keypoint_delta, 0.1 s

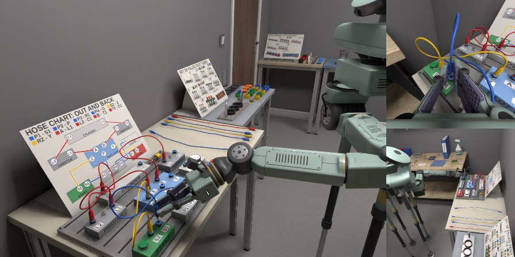R -91 478 576, -86 43 -27, -30 0 95, 11. Base. Camera 579, -1 40 92, 100 3 0

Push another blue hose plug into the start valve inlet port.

R500500500497500510503500490
